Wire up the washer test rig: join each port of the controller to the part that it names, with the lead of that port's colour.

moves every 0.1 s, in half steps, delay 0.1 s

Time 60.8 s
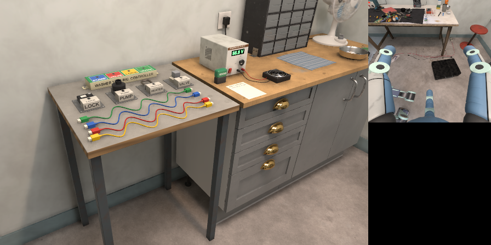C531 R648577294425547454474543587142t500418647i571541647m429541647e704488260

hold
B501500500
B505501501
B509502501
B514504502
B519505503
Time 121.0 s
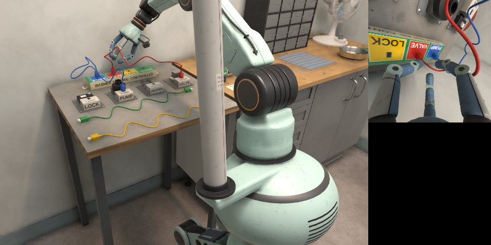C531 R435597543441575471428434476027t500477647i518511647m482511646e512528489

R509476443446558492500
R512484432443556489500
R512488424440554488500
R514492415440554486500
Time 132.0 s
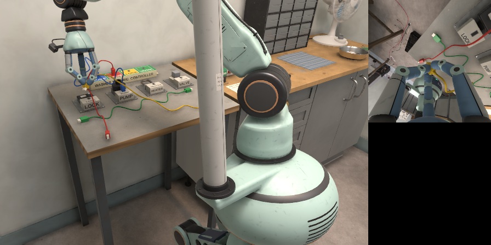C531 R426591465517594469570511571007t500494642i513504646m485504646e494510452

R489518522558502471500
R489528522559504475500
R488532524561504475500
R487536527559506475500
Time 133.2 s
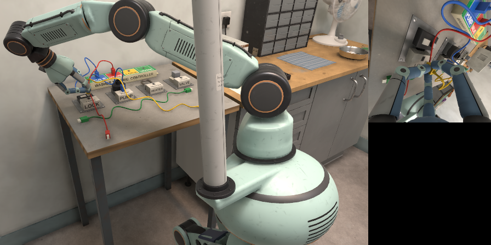C531 R418607485549578538569438538008t500494643i513504646m485504646e470539443

R500500500
hold
hold
R502504501503498503500
R502508501504496505500
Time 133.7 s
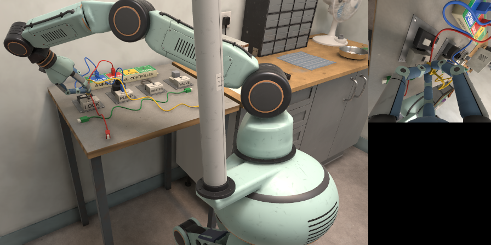C531 R418607485549578538569438538008t500494643i513504646m485504646e470539443

R502512501504496505500
R501516502t500501499
R500514500501498502500
R500512500
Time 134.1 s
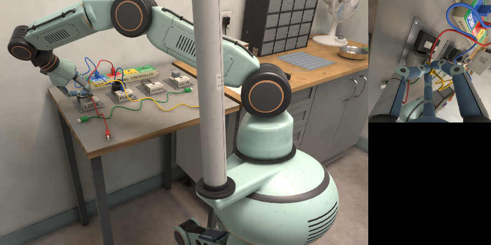C531 R418610485546579541570439538008t500494643i513504646m485504646e472536443

R500508500t500501500i477496488
R500508500m523496487
R500508500
hold
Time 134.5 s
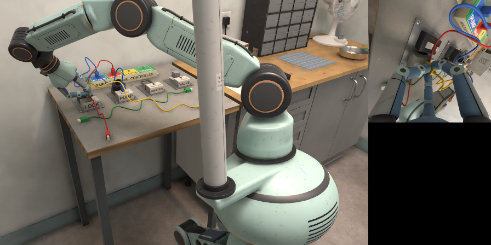C531 R418611485545579542570440538008t500494642i513504646m485505646e472536443

hold
R502512501t500504498i472493482m528492482
R502516501t500505497i471492481m529492481
R500518500m529492482
R501520502t500504498
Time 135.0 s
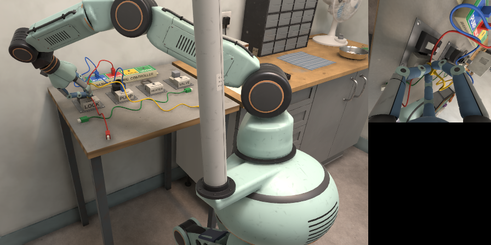C531 R418611485545579542570440538007t500495642i513505646m486505645e471536443

R502522501
R502526501t500508495i475488484m525488485
R503528503
R503528503
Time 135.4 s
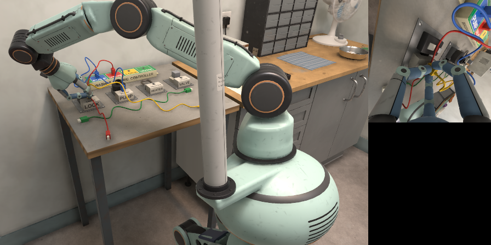C531 R418613485545579542570440538006t500497641i513506645m486506645e471537443

hold
Rt500505497
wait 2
R506514507t500503499i486494494m513494494
R506510507t500500501i499500500m501500500
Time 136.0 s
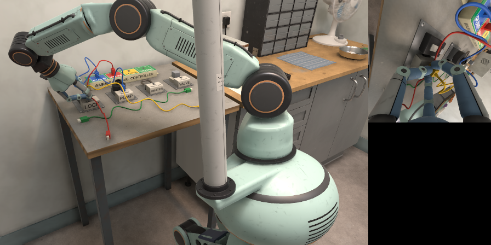C531 R418614485545579542570440538004t500498639i514504645m486504645e471538443

R505506505t500498500i502501500m498501500
R505500505t500496500i503502500m497502500
R502486501
R497468497m499502500
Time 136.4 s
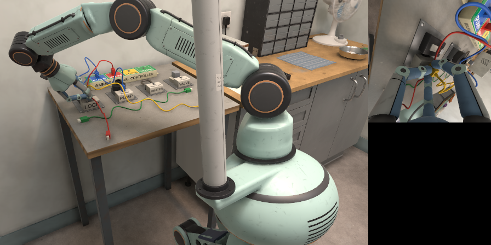C531 R418614485545579542570440538009t500497639i516504646m483505645e471537443

R496442495500496506500t500499500
R502422493497486511500
R522418496487468497500t500493503i500502500m500502500
R537422500476450482500t500490505i500503501m500502501
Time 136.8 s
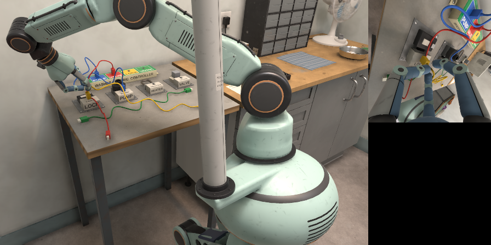C531 R418602484540581543571443542013t500493640i517506646m482507645e475529442

R548436501472442473500t500489505i501504501m500503501
R556450501471442469500t500492504
R565464501469440465500
R571474501469442463500
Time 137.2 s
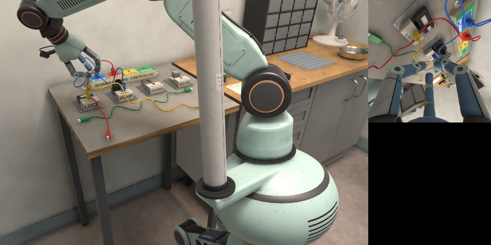C531 R428588484537583542536445575022t500482645i517509647m483509646e487513442

R577482499467442464500t500499501
R579486501467442464500
R584490502465444462500t500499500
R587494501465444462500
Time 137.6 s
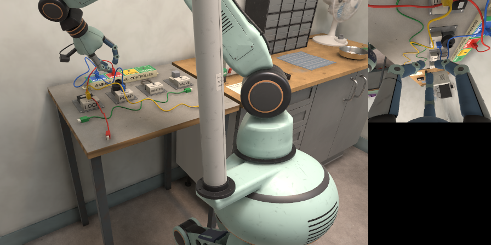C531 R444584484540582540485462592024t500480647i518510647m483510646e499502442

R589498500463444463500
R589498500461446463500
R589500500461450463500
R589504500459450466500
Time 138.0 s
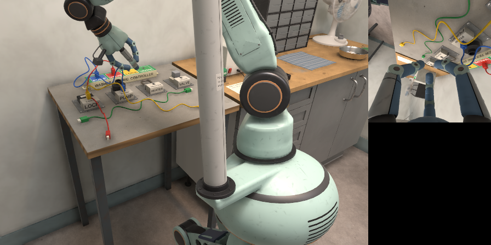C531 R461583484546581537446492584024t500479646i518510647m483510646e510495442

R588510502457452466500
R590514502457452466500
R590524502453454465500
R585534501450458464500
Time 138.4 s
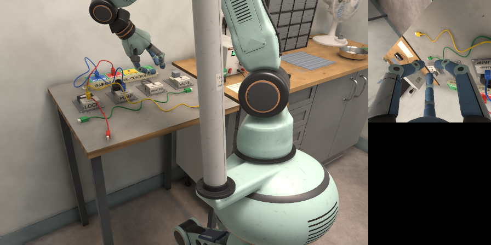C531 R484585484554578530421536550025t500479646i518510647m483510646e520490442

R577558501450464462500
R565580503451472460500
R549586505459482464500
R537580506467490470500
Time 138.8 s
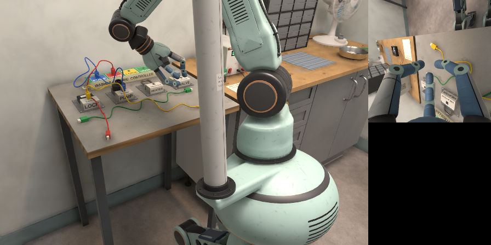C531 R499594484566572520425565513025t500479646i518510647m483510646e516493447

R527558509480498481500
R522538511490504488500
R513520509496504495500
R505510505
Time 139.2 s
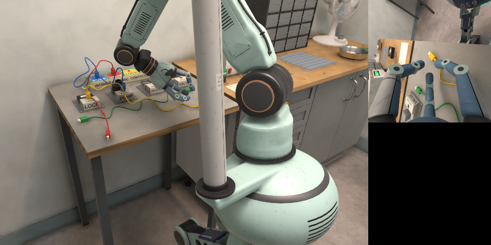C531 R508610486579561509440580494025t500479646i518510647m483510646e506503456

R502504501500500500500
hold
hold
R511508501
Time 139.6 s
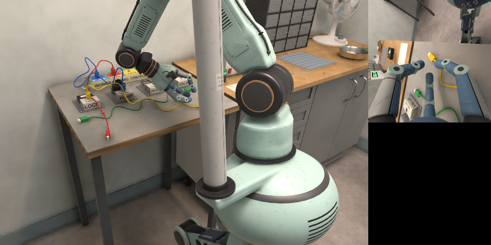C531 R509611486580560508440580494025t500479646i518510647m483510646e505504457

R525520501501502502500
R540530501501504502500
R547532504
R540528503
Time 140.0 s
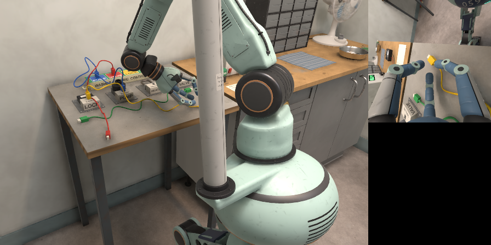C531 R514615487579561507440579495025t500479646i518510647m483510646e506504459

R527522501
R515516500
R504512501
hold
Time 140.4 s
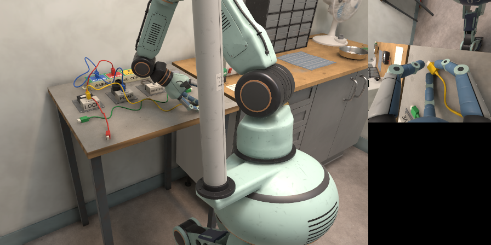C531 R520620487579561507440580495025t500479646i518510647m483510646e506506461

hold
Ri500502500m499502501
Ri499503500
Rt500506500i495500500m504499501
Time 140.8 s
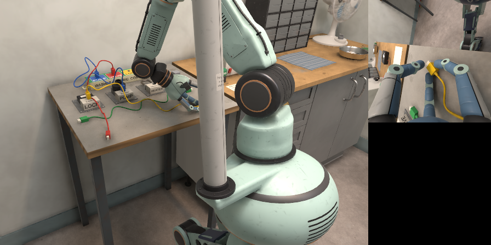C531 R520621487579561507440579495024t500479646i518508646m483509646e506506461

R500502500t500510500i491497500
Rt500505500i496499500m505499500
Rt500505500i500501500m501501500
Rt500501499i496499498m506499498
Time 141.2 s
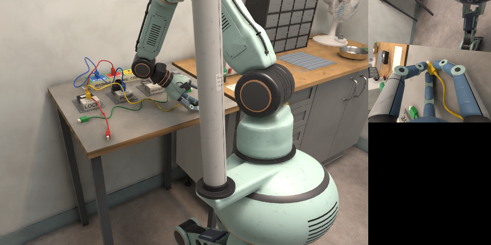C531 R520621487579561507439579495016t500487646i515507647m484507647e506506461

Rt500506497i489495495m512495495
Rt500510494i482492491m518491490
Rt500511493i480490488m520490487
Rt500508495m520492488
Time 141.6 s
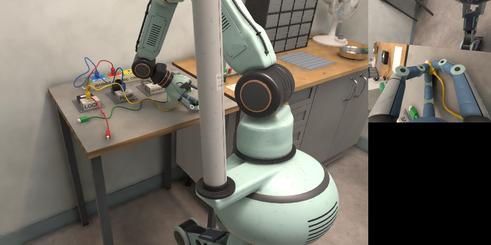C531 R520621487579561507440579495008t500493643i514504646m486504646e506506461

Rt500506497i480493489m520494489
hold
Rt500505497i480494489
R500502500
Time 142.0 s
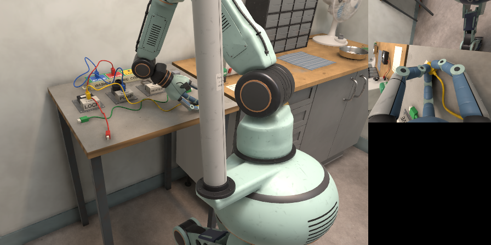C531 R520621487579561507440579495007t500494643i514503646m486503646e506506461

hold
R500502500
R500502500
R500500500m520495489
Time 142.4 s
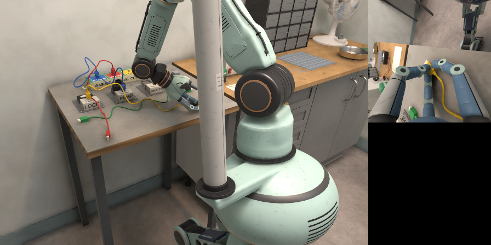C531 R520621487579561507440579495007t500494642i514503646m486503646e505506461

R500486500
R499468502
R493446506496498509500i479495488
R485428514493496521500
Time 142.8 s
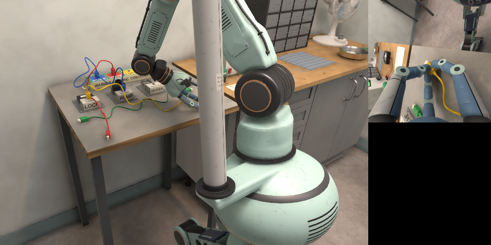C531 R520617487579561507439579494007t500494642i514503646m486504646e507504460

R476414525490492532500
R465408537487490541500t500505498
R452420551484488546500m521495489
R437440565484488548500
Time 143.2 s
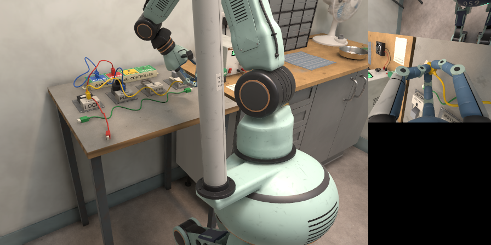C531 R513599494559580505421559484007t500494643i514504646m486504646e524492451

R427460574484488548500
R424474577484488548500
R421484580486488547500
R421492582486488546500
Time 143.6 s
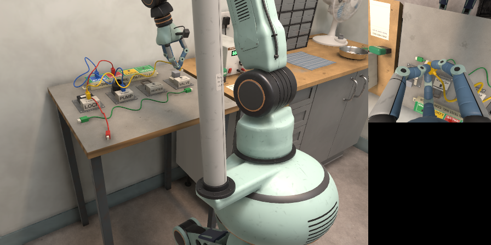C531 R496591509527596499408525471007t500494643i514504646m486504646e529490450

R419498581485488544500i479495488
R419502581486488546500
R421506580488490545500m521496488
R421508580487490543500
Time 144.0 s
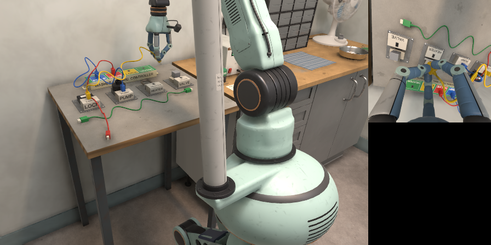C531 R478590527495599489408491462007t500494643i514504646m486504646e525497463

R421512580485490544500
R417516581486490546500m521495489
R422524578486490546500i478496489
R423536575485490544500
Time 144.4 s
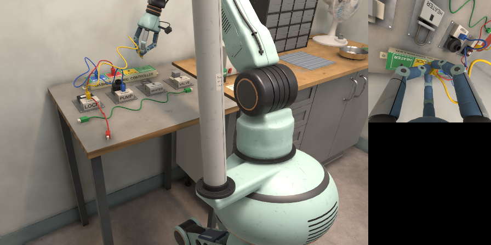C531 R460591544466591478419459457007t500494643i514504646m486504646e520512480

R439552558489492534500i478496488
R459564538491494527500t500504498i478495488m522495488
R478558519494498516500
R491546507498500507500
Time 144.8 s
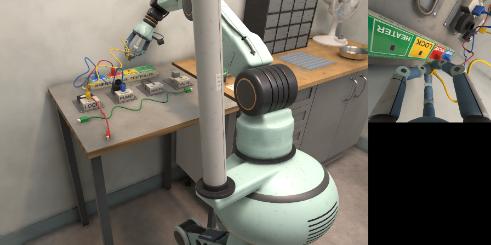C531 R449599555449580469433440457007t500495643i514505646m486504646e516536496

R498528501m522496489
R499518498
R500508500
Rt500503498
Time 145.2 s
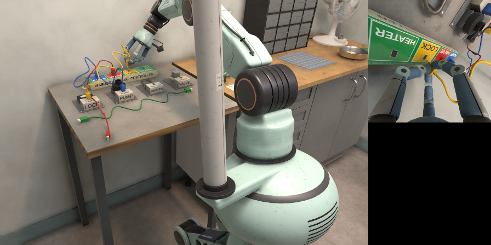C531 R447606556446578468435437457007t500495643i514505646m486505646e516541498

Rm522495488
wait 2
R501504496499498496500
R502508493500496494500
R500512494
